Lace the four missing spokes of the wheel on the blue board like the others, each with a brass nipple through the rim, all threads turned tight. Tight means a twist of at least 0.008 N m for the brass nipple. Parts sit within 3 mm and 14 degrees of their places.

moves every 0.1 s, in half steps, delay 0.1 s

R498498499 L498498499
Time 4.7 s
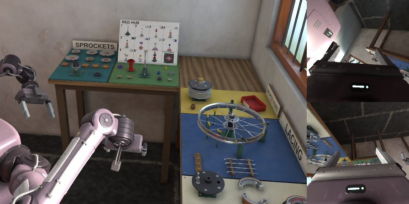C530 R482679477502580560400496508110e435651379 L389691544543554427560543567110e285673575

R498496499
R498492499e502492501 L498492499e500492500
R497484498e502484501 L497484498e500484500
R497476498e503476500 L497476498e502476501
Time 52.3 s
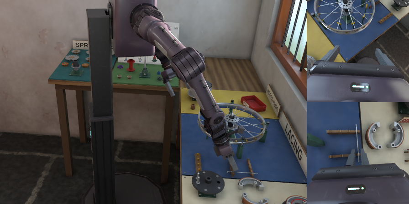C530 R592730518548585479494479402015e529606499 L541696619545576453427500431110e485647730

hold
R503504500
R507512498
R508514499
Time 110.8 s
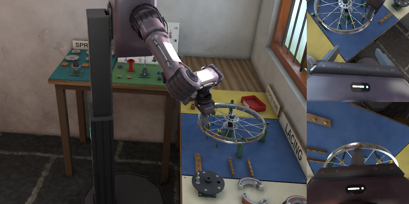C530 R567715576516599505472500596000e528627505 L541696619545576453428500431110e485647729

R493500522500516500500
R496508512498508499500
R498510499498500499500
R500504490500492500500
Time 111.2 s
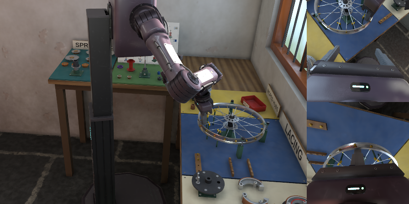C530 R566715579517598504478500598000e529631508 L541696620545576453427500431110e485647729

R502504481500486500500
R503504480500486500500
R502500484500490500500
R501494493
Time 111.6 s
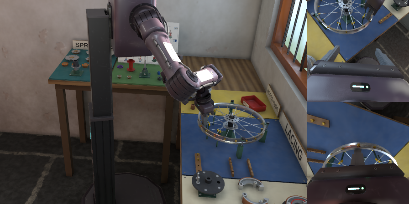C530 R567715576517598505470500595000e527627505 L541696620545576453428500431110e485647729

R495492506500506500500
R493492519500516500500
R493500522500518500500
R496508512
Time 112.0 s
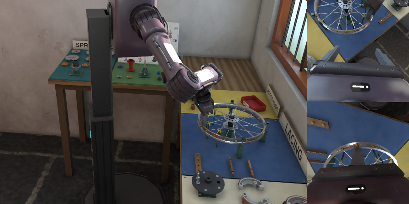C530 R566714579517598504478499598000e529630507 L541696619545576453427500431110e485647729

R497510498498498499500
R499504489498490499500
R502504481500486500500
R503504480499486502500
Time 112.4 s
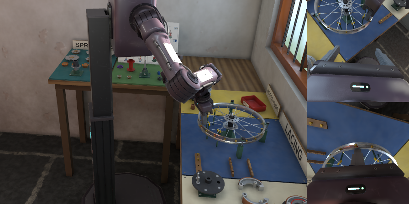C530 R566715578517598505473500596000e528629506 L541696620545576453427500431110e485647729

R501500486499490502500
R501494493
R496492505500506500500
R493494519500518500500
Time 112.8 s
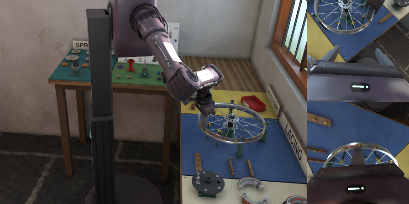C530 R567714576516599505471500596000e528628506 L541696619545576453427500431110e485647729

R490500523498518499500
R495508514
R498508499500498500500
R501504488500490500500
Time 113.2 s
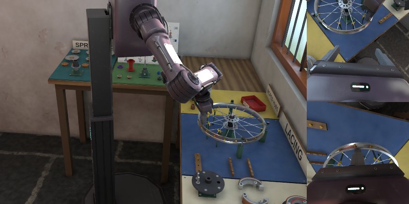C530 R566715579517599504478500598000e529631508 L541696620545576453427500431110e485647729

R502504481500486500500
R503502480500486500500
R503500480500486500500
R505492481500486500500
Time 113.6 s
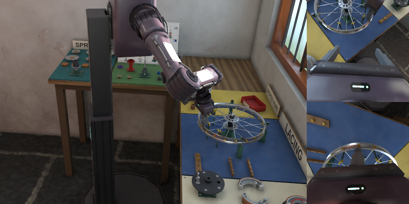C530 R567715576516599506468500595000e527627505 L541696619545576453428500431110e485647729

R504490485500488500500
hold
hold
hold
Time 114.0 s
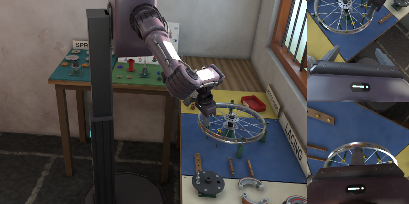C530 R568714574516599507463500593000e527625504 L541696619545576453427500431110e485647729

R491498521498518499500
R486500537498534499500
R490506530500524500500
R495512509
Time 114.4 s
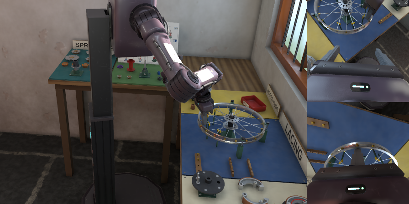C530 R566715579517599504478500598000e529630508 L541696619545576453428500431110e485647729

R498508493500494500500
R499504484500488500500
R502504481500486500500
R502502481500488500500
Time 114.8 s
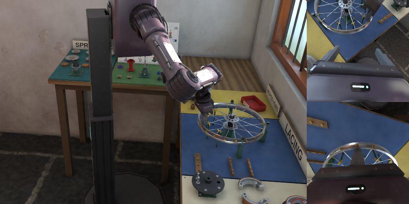C530 R567715577517598506471499596000e528628506 L541696620545576453427500431110e485647729

R500498487
R496492499497500500500
R493492515500510500500
R493496525500518500500
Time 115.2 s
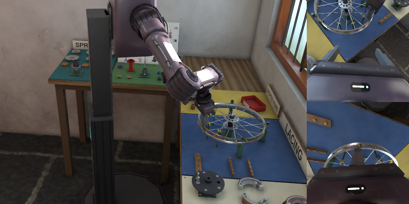C530 R567714577517598505473500596000e528628506 L541696619545576453428500431110e485647729

R492504517500514500500
R496510505500504500500
R499508492498494499500
R501504486500488500500
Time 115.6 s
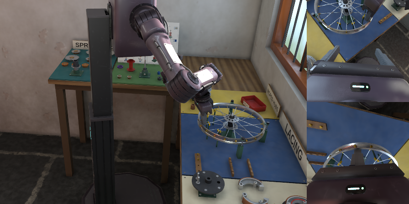C530 R566715579517598504477500597000e528630507 L541696620545576453427500431110e485647729

R503504480500486500500
R505502481499488502500
R501498488
R498492499498500499500
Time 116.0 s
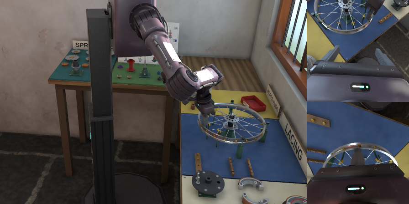C530 R567715576516599505470500595000e528627505 L541696619545576453428500431110e485647729

R495492514500510497500
R492496524500518500500
R492504517500514500500
R496510505
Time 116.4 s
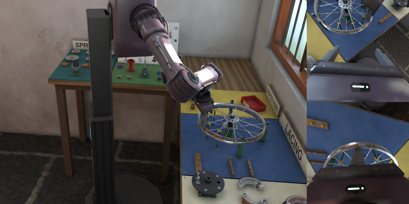C530 R566715579517599504479500598000e529630508 L541696619545576453427500431110e485647729

R498508493500494500500
R501504486500488500500
R503504480498486499500
R506502476497486500500
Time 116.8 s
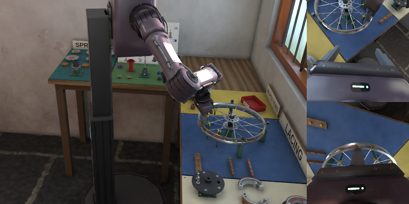C530 R566715578517598505472500596000e528628506 L541696620545576453428500431110e485647729

R504496478499486502500
R506490479500486500500
hold
R498494499
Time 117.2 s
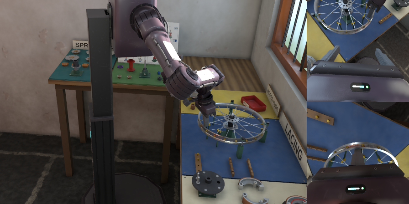C530 R568714574516599507464500593000e527625504 L541696619545576453427500431110e485647729

hold
hold
R499500502498500499513
hold
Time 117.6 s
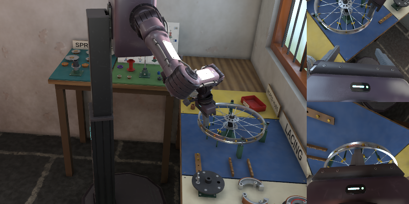C530 R568714574516598506464500593000e527625504 L541696619545576453427500431110e485647729

R497498500
hold
hold
hold
R498500503
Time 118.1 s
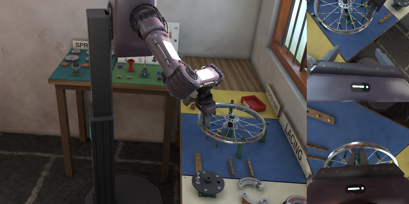C530 R568714574516598506464500593013e527625504 L541696619545576453427500431110e485647729

R494498511494508501500
R491498518489518501500
R491500521483520502500e542546553
R494504518480516503500e550538559
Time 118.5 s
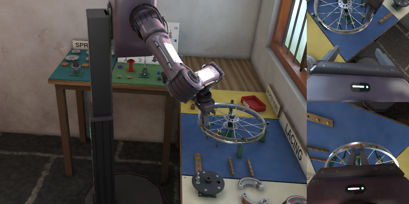C530 R566714577515599497474507596013e532631510 L541696619545576453428500431110e485647729

R498506509486510499500e537520544
R499508502493504499500e520504520
R497508498e512496507
R497508498e508496503
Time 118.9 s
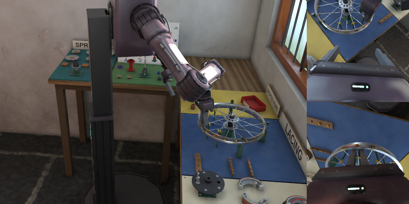C530 R566716578515598490478513597013e538633516 L541696619545576453427500431110e485647729

Re503498502
hold
R499498502498500499500
hold
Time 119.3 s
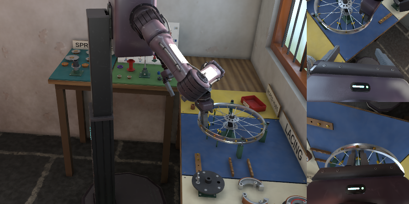C530 R567717578515598489478514597013e538633516 L541696619545576453428500431110e485647729

hold
R497498500500500500495
hold
hold
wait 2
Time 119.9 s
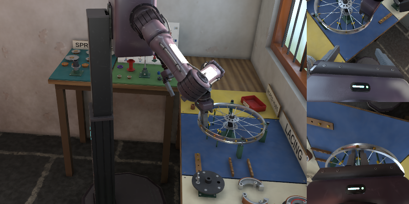C530 R567716578515598489478514597006e538633516 L541696619545576453427500431110e485647729

R497500500500500500497
hold
hold
R497500500503500500500
R496500502515498504500
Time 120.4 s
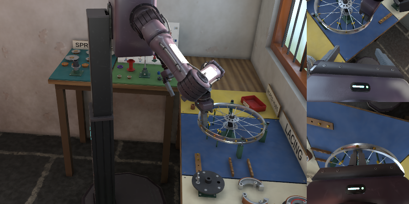C530 R567716578515598489478514597004e538633515 L541696619545576453427500431110e485647729

R496500502528494509504
R496500502535492510500
R496500502537492508500
R496500502535492510500
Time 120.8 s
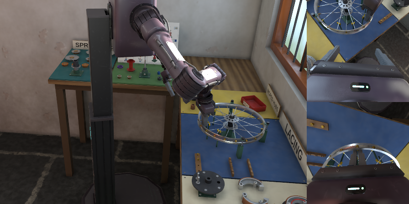C530 R567716578509599511474492596004e529624504 L541696619545576453427500431110e485647729

R496500502535492510500
R496500502535492510500
R496500502535494510500
R496500502533494510500
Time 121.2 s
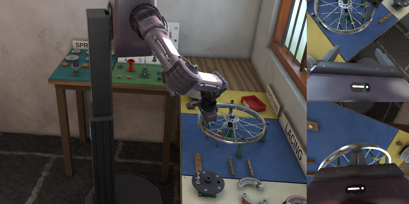C530 R566716578501592538470464588004e524617499 L541696619545576453427500431110e485647729

R496500502529494508500
R496498502518496503500
R496500502502498501500
R496500502487502497500
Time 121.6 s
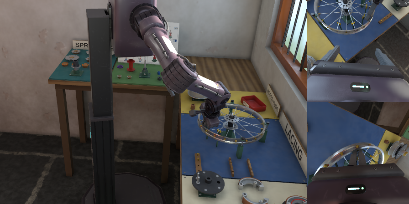C530 R566716578496584554469448580004e523616499 L541696619545576453427500431110e485647729

R497500500475506493500
R497500500471506492500
R497500500471504492500
R497500500481502495500
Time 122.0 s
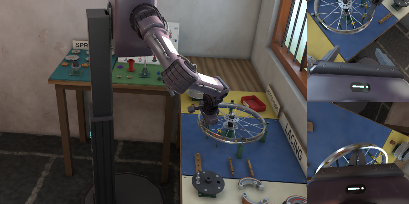C530 R566717578501593538470464589004e525618500 L541696619545576453428500431110e485647729

R497498500494502498500
hold
hold
R496500502500500500511
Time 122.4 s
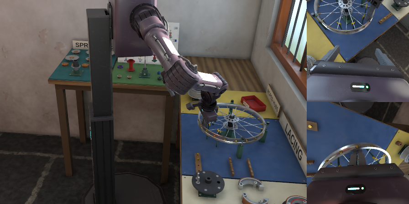C530 R567717578503594533471470591004e525618500 L541696619545576453427500431110e485647729

hold
hold
hold
R499498502
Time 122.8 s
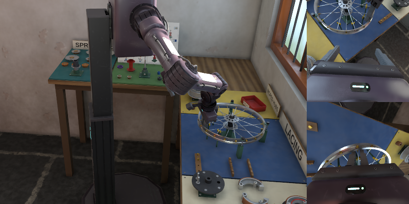C530 R566717578503594533471470591015e525618500 L541696619545576453427500431110e485647729

hold
R500494500
R498474493
R497452485500502500500
R497444485502518504500
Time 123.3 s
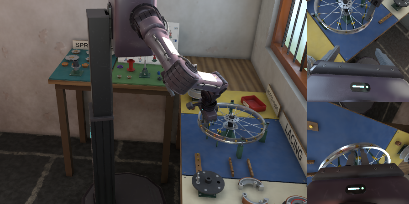C530 R566713577503594533471470591015e524614499 L541696619545576453427500431110e485647729

R497448490505538509500
R500466497507554513500
R501486506509564515500
R503494510511566516500
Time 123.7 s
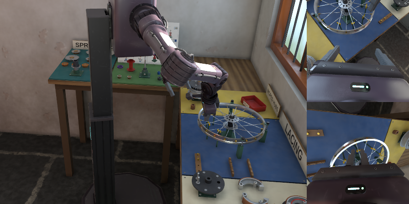C530 R566704575507593535503464593015e521607496 L541696619545576453427500431110e485647729

R503492510512568517500
R500490510514568518500
R501490508515566519500
R501490508515566519500
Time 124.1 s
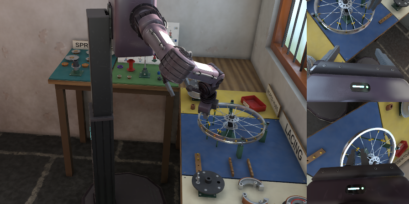C530 R567702577515591539558460571015e519604495 L541696619545576453428500431110e485647729

R501490511515566519500
R501488508517566521500
R501486508520566520500
R500488510521564522500
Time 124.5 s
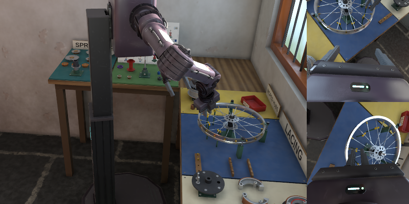C530 R568700579521588542587464533015e518601494 L541696619545576453427500431110e485647729

R500488510521564522500
R500486510523564523500
R499484507524562524500
R499484507523560523500
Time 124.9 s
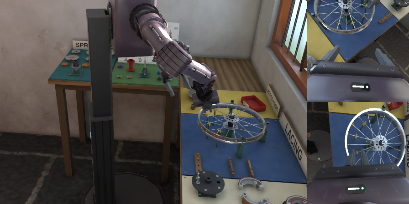C530 R569698580527585545596478482015e517598494 L541696619545576453427500431110e485647729

R501486508523556523500
R499488507518544519500
R498492506513530513500
R498494503508516506500
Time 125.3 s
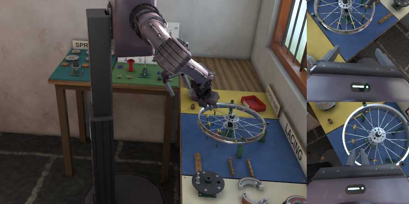C530 R569695582533582547583499444015e516596494 L541696619545576453427500431110e485647729

hold
hold
hold
B499498499
B496492496
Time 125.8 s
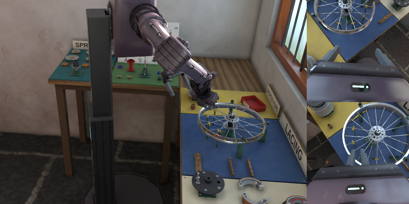C530 R569695582533582547582501442015e516596493 L541696619545576453427500431110e485647729

B492483491
L496498495500500500500 B487474486
L495498491 B483465482
B479458479
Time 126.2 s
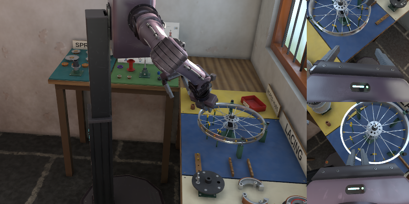C530 R566695571534582546580500440015e508595480 L539696609543576451425500434110e487647717

B476453476
B474449474
B473446472
L499500502 B471445471
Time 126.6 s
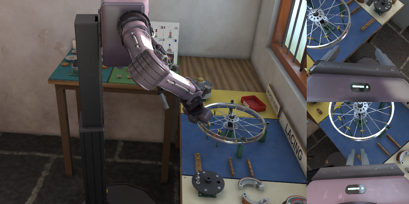C530 R556695539538582544575500434015e490596453 L531696579540576448420500439110e488647691

B471445471
B472445471
B474448472
B476452475
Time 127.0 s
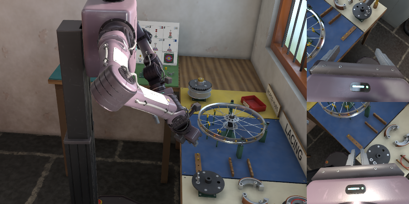C530 R541695505542582540569501428015e468596426 L520696547535576445415500447110e487647663

B478458478
B482464481
B486472485
B490479490
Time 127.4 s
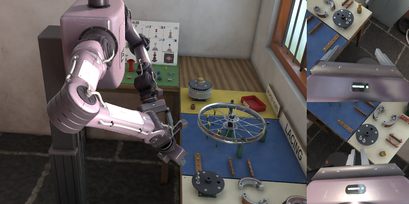C530 R528695481544582537564501423015e452596408 L510696524531576443412500452110e485647645

B494488494
hold
hold
hold
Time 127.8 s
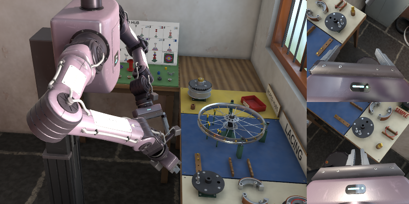C530 R525695475545582537563501422015e449596405 L508696519530576442411500454110e484646641

hold
hold
hold
hold
